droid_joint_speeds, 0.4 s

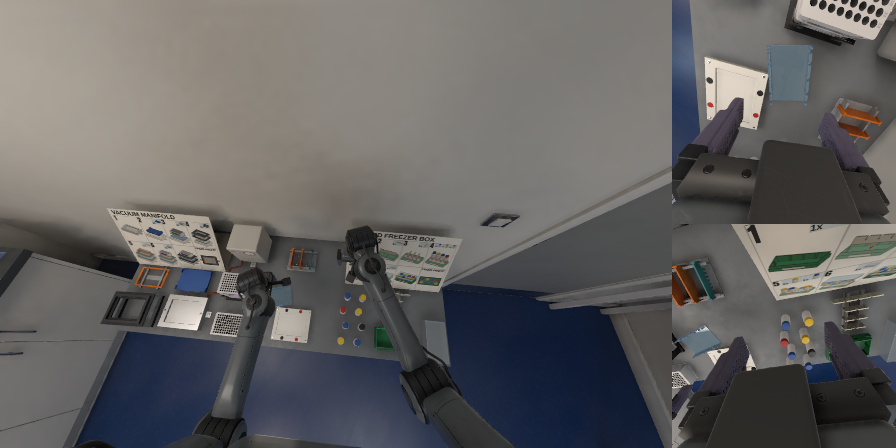R joints 12 -5 -28 86 7 -99 21, 462 -38 264, 0 0 -100, 0 -100 0, 94. L joints -12 -3 0 97 31 -84 63, 343 268 158, 0 0 -100, 100 9 0, 94. Torso joints 786. Base. Camera 222 6 1039, 44 4 -89, 9 -100 0

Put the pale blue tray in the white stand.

[0.00, 0.00, 0.00, 0.00, 0.00, 0.00, 0.00, 0.00, 0.24, -0.27, 0.42, -0.58, -0.10, 0.44, 0.08, 0.00, 0.000, 0.000, 0.000, 0.000]
